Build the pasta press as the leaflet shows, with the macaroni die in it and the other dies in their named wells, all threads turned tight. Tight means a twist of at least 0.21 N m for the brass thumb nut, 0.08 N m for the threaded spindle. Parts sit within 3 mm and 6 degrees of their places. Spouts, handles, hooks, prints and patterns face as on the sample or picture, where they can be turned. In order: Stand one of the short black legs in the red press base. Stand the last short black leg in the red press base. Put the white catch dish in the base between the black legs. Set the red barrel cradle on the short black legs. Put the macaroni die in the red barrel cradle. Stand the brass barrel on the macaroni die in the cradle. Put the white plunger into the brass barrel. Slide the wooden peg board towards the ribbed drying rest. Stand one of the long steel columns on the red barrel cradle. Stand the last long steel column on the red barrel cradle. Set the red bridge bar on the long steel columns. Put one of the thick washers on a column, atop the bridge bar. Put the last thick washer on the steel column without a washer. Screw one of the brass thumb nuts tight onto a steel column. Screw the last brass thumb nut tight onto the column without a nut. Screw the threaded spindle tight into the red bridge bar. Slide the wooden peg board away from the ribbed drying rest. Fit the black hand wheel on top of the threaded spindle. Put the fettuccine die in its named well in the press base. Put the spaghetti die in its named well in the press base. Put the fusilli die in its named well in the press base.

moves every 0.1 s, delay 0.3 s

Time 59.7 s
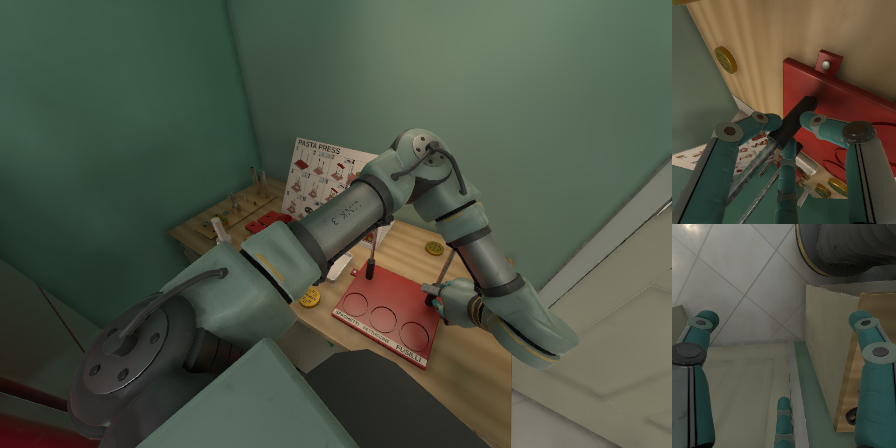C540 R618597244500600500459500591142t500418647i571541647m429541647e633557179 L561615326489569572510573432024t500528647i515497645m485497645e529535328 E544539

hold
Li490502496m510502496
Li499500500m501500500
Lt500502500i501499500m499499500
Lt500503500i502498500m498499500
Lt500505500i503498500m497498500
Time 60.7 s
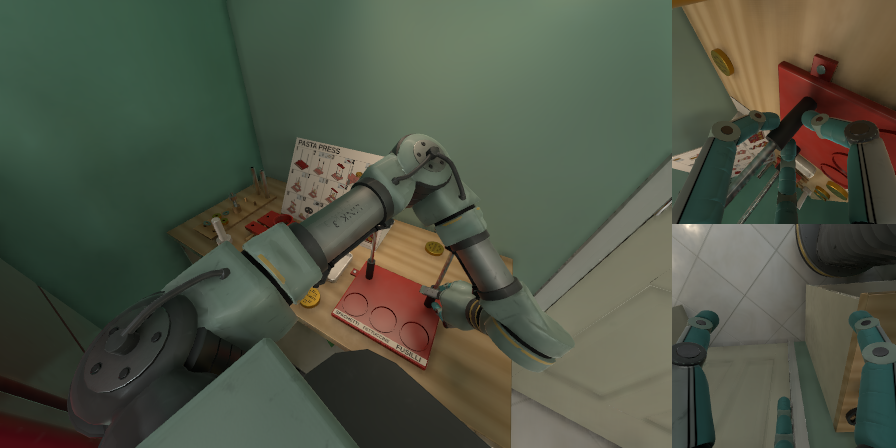C540 R618597244500600500459500591142t500418647i571541647m429541647e633557179 L561617326489569572510573432029t500531647i518496646m482496646e530537328 E544539

Li501497500m499497500
L500493494i500498500m500498500
L501482483
L504467468
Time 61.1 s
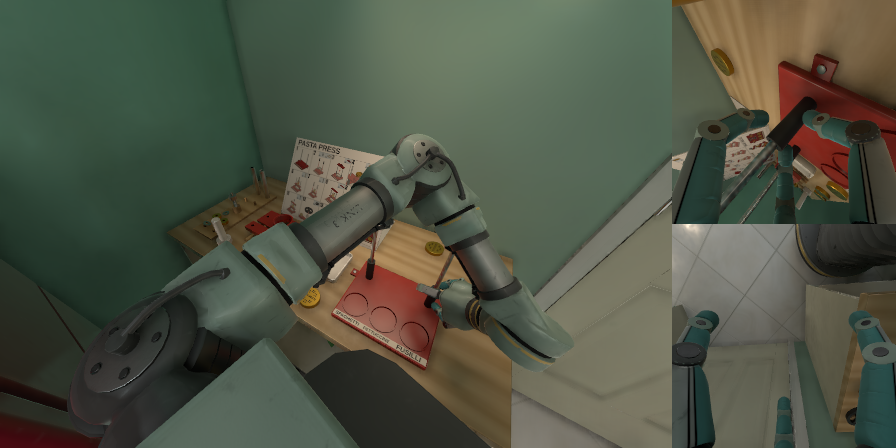C540 R618597244500600500459500591142t500418647i571541647m429541647e633557179 L561617327489569572510573432043t500531647i526487646m475487647e530537328 E544539

L506453455
L505439454499499498500
L503426465496496496500e493451484
L501417480493494493500e478447496
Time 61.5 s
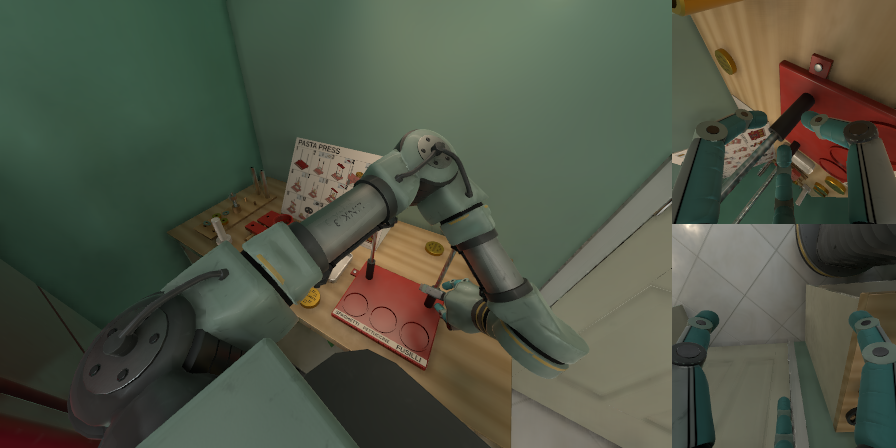C540 R618597244500600500459500591142t500418647i571541647m429541647e633557178 L562613322489569572510573432043t500530647i525486646m475485647e531533326 E544539

L499412492491492491500e466447505
L494411501490491491500e459447508
L488412508490491491500e452450511
L475422519489490490500
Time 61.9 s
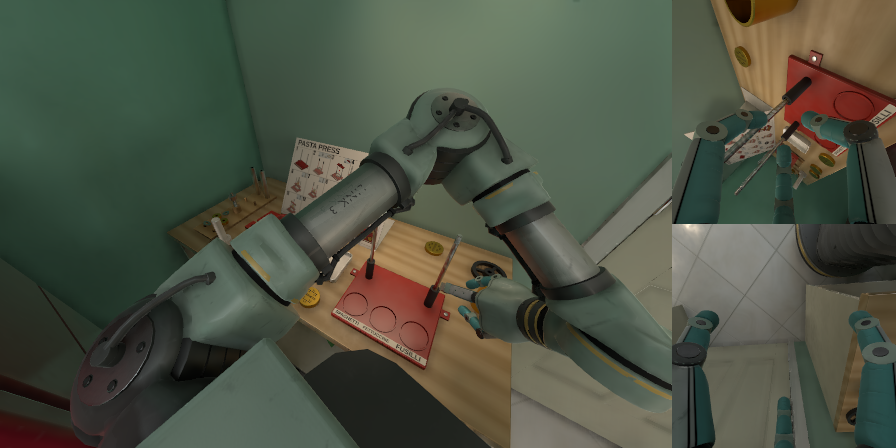C540 R617597244500600500459500591142t500418647i571541647m429541647e633557179 L564591311490571569515570430043t500530647i525486646m475485647e531518320 E544539

L460438532488488489500
L445459545487487489500
L436477553487487490500
L432490557488488492500e410516548
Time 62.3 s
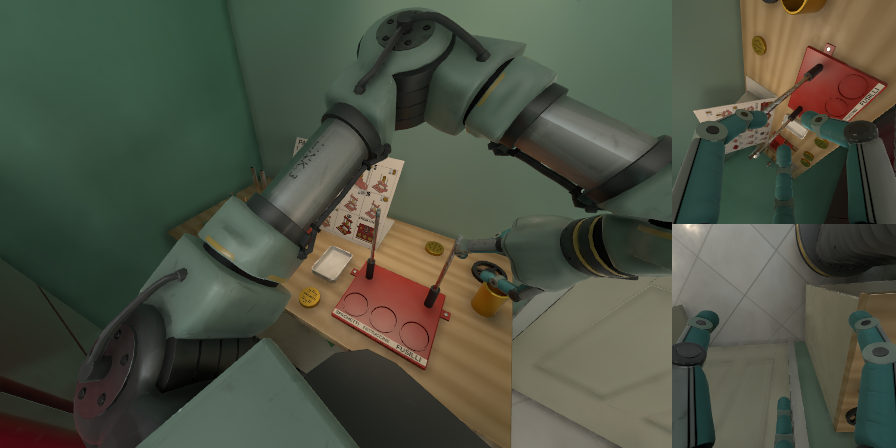C540 R618597244500600500459500591142t500418647i571541647m429541647e633557179 L561564312491580560529559425043t500530647i525486646m475485647e516502323 E544539

L430496557489488493500e409522541
L430498557490488493500e408526532
L430499557490488493500
L431506556489487494500
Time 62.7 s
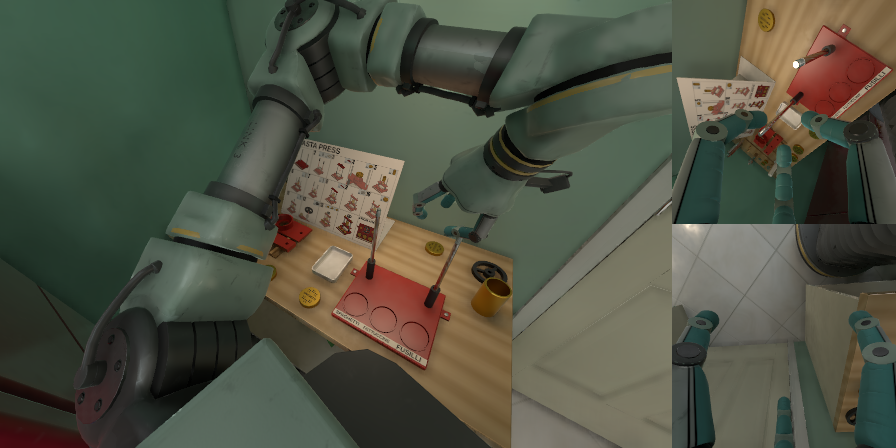C540 R618597244500600500459500591142t500418647i571541647m429541647e633557179 L543554327493588546545544422043t500530647i525486646m475485647e489500338 E544539

L434517554487486494500
L444535546487486494500
L458556534487486494500
L474572521488486495500
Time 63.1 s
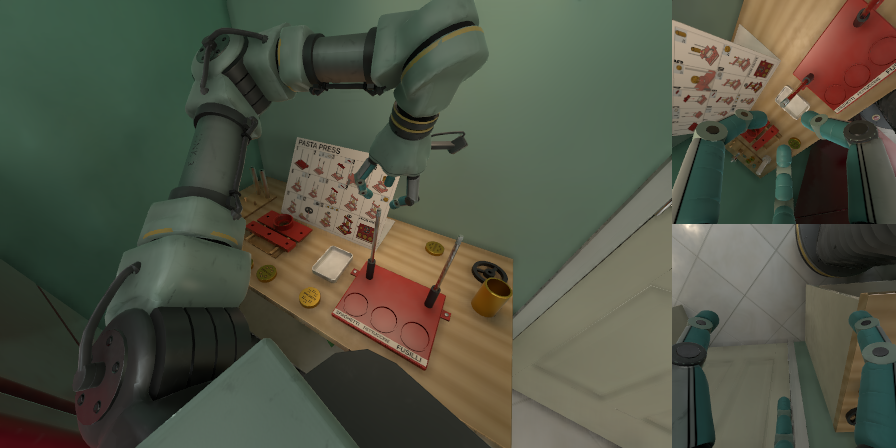C540 R618597244500600500459500591142t500418647i571541647m429541647e633557178 L522555345495594535558531425043t500530647i525486646m475485647e459509347 E544539

L486582511489487496500
L494585504489487497500
L497587501489488497500
L499586500490488497500
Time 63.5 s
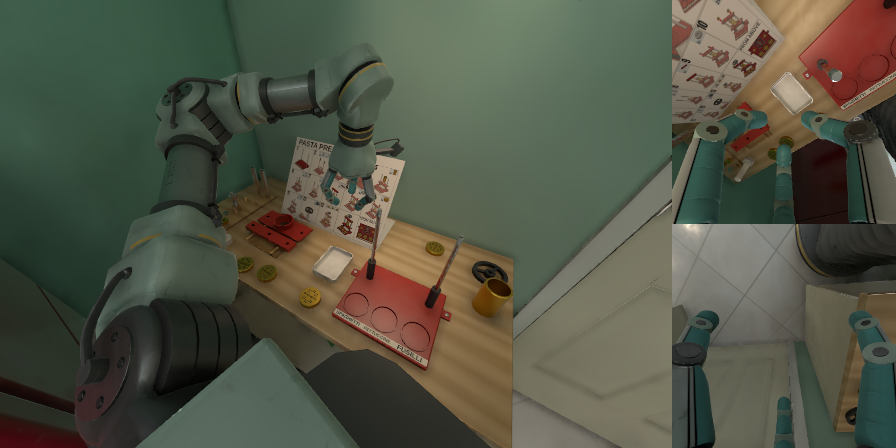C540 R618597244500600500459500591142t500418647i571541647m429541647e634557178 L508570357497598520571516431043t500530647i525485646m475485647e440525350 E544539

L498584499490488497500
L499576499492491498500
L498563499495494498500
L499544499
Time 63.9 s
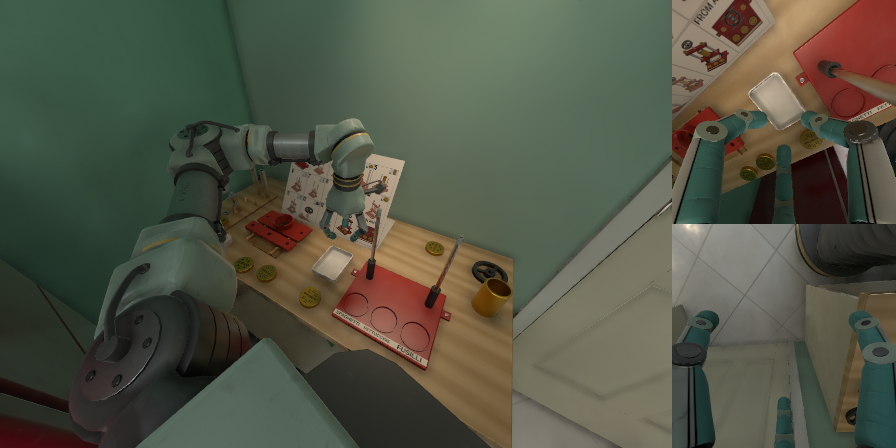C540 R618597244500600500459500591142t500418647i571541647m429541647e633557178 L506597358498600508580506440043t500530647i525485646m475485647e436541353 E544539

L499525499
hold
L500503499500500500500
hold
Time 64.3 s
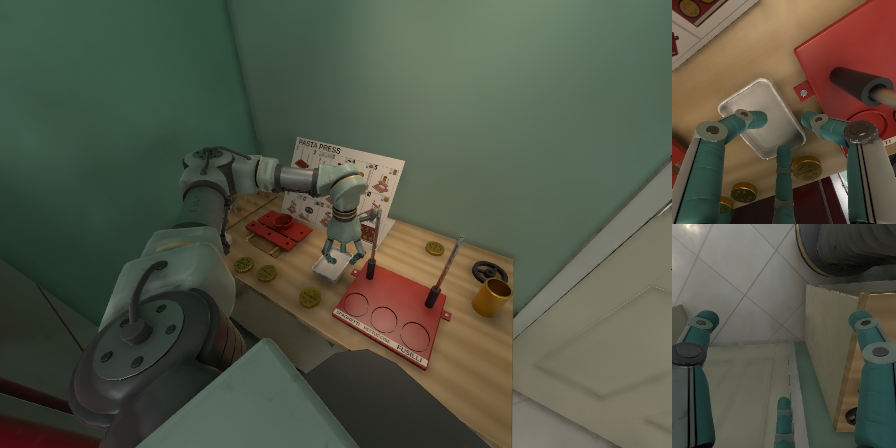C540 R618597244500600500459500591142t500418647i571541647m429541647e633557178 L506619358500600500585500447043t500530647i525485646m475485647e436551353 E544539

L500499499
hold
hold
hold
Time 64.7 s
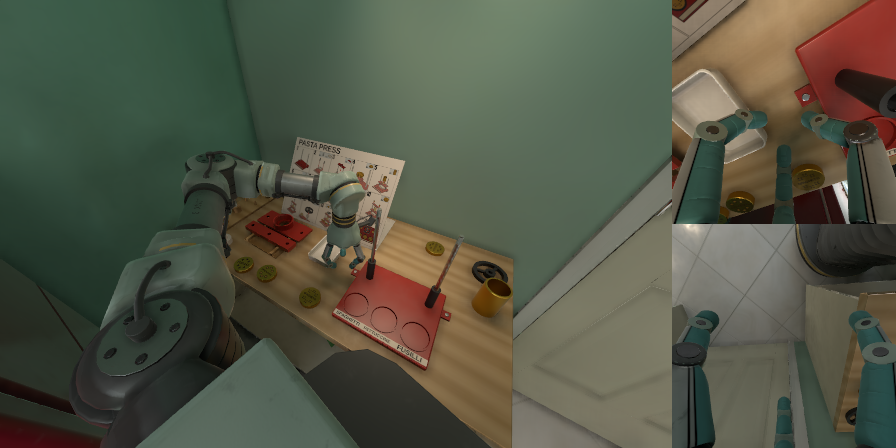C540 R618597244500600500459500591142t500418647i571541647m429541647e634557178 L506622358500600500585500447043t500530647i525485646m475485647e436553353 E544539

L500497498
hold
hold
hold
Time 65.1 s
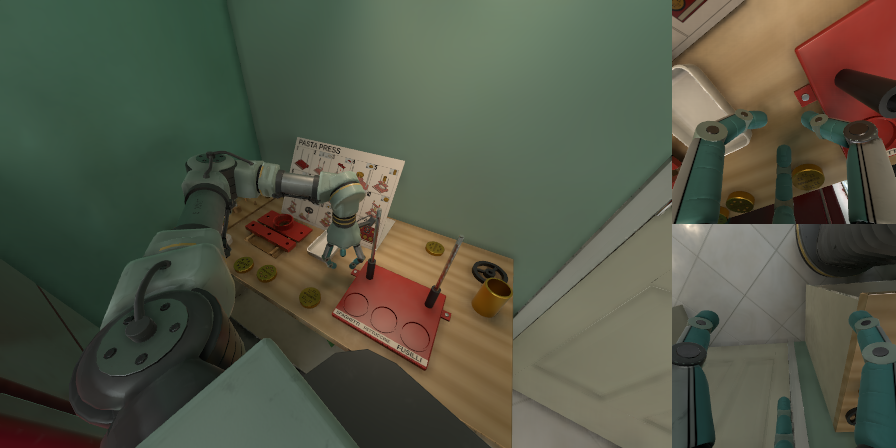C540 R618597244500600500459500591142t500418647i571541647m429541647e633557178 L506622358500600500585500447043t500530647i525485646m475485647e436553353 E544539

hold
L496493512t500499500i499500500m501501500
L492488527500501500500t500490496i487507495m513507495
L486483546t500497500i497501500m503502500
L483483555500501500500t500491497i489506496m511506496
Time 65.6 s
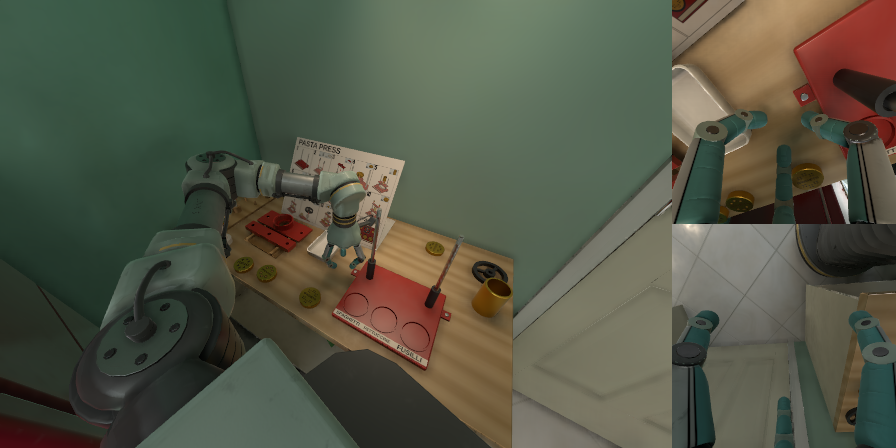C540 R618597244500600500459500591142t500418647i571541647m429541647e633557178 L506622358500600500585500447043t500530647i525485646m475485647e436552353 E544539

L486496546t500481492i479513488m522513487
L491511529t500499500i498502500m502502500
L495516513t500507504i509495505m491495505
Lt500513506m485491508
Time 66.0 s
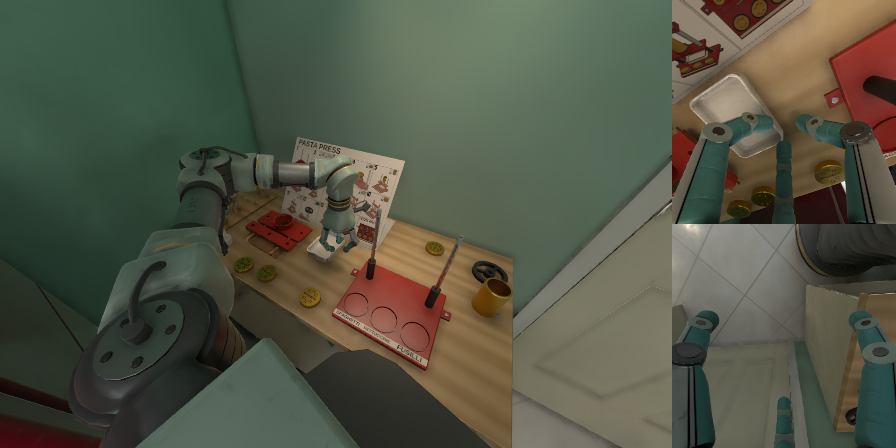C540 R618597244500600500459500591142t500418647i571541647m429541647e634557178 L502618371500600500585500447025t500522645i517490644m483490644e435550353 E544539

Li509494504
hold
hold
hold
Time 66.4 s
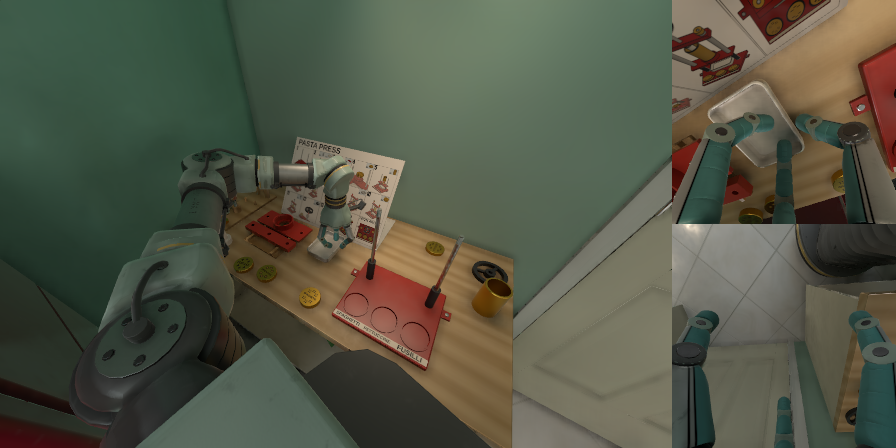C540 R618597244500600500459500591142t500418647i571541647m429541647e633557178 L501622377500600500584500446030t500524646i520489646m481489646e435552353 E544539

L500507499t500495500i496502500m504502500
L500515499t500497499i496503499m504502499
L500520499t500492497i489506495m511506495
L500519500t500498499i497502499m502501499
L500513499t500493498i492504497m508504497
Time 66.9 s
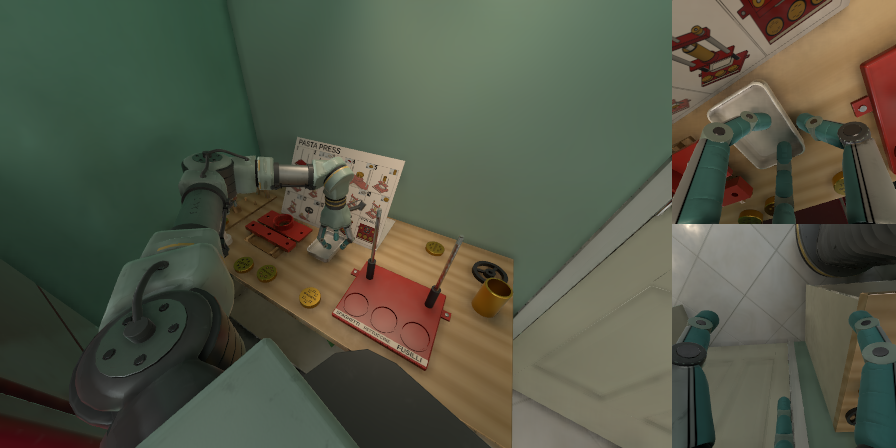C540 R618597244500600500459500591142t500418647i571541647m429541647e634557178 L501623377500600500584500446030t500523647i520488647m480489647e435552353 E544539

Lt500501502i503498503m497498503
Lt500498500i497502499m503502499
Lt500503502i505498502m495497502
Lt500502501
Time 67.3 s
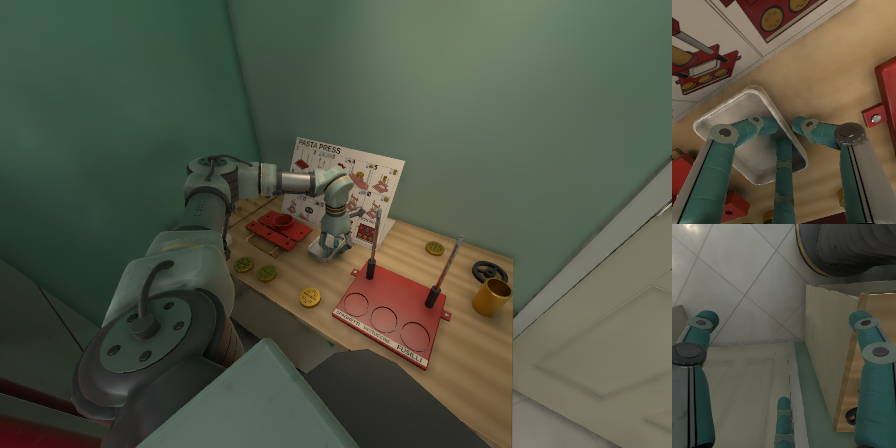C540 R618597244500600500459500591142t500418647i571541647m429541647e633557178 L501629377500600500584500446015t500517645i513492644m487492644e436555353 E544539

Lm496498502
Lt500497500i498501501m502501501
Lt500495500
Lt500495500i496502500m504502500
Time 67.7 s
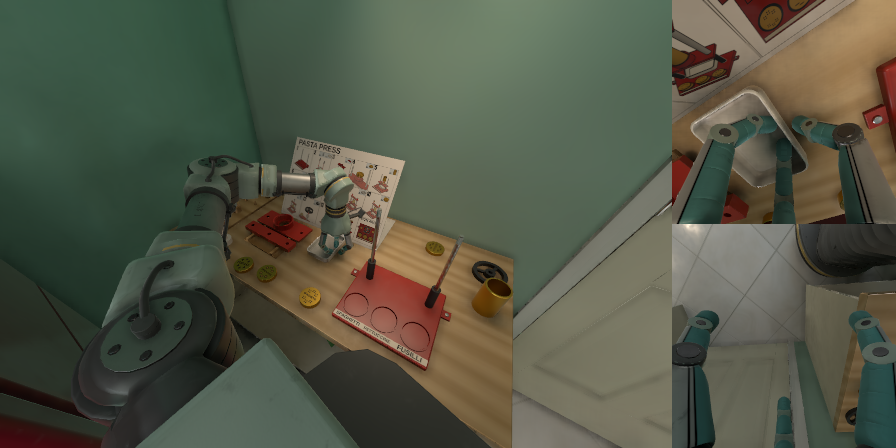C540 R618597244500600500459500591142t500418647i571541647m429541647e634557178 L501629377500600500584500446022t500519646i516491646m484491646e436555353 E544539

Lt500495500i495502500m504502500
Lt500495500i496502500m504502500
Lt500495500i496502500m504502500
Lt500495500i496503500m504503500
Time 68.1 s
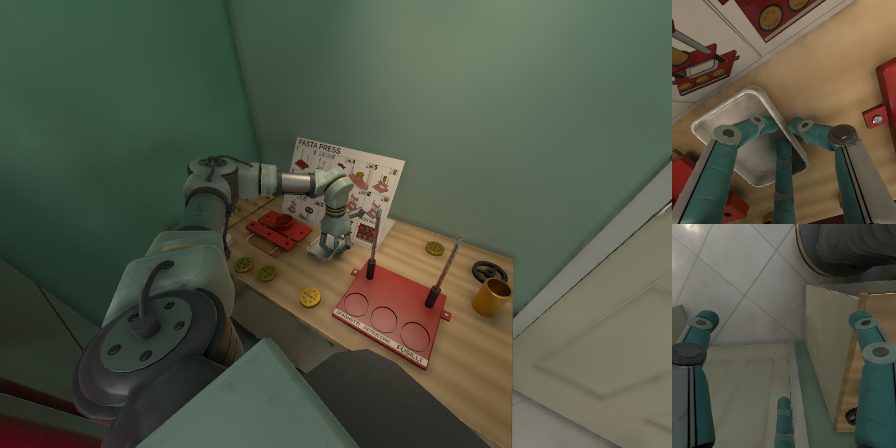C540 R618597244500600500459500591142t500418647i571541647m429541647e634557178 L501629377500600500584500446015t500515647i514492647m486492646e436555353 E544539

Lt500501500i496503500m504503500
Li495503500m502502500
Lt500501499i495503499m500500499
Lt500495498i496502498m504502498
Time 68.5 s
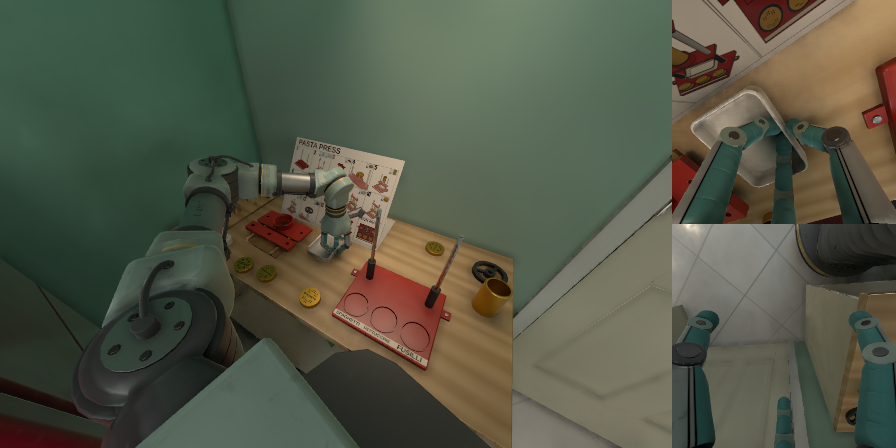C540 R618597244500600500459500591142t500418647i571541647m429541647e633557178 L501629377500600500584500446006t500511647i510494647m490494647e436555353 E544539

Lt500488495i490506493m512507493
Lt500483491i483510487m518511488
Lt500483491i482512486m519511487
L500497500m518511487
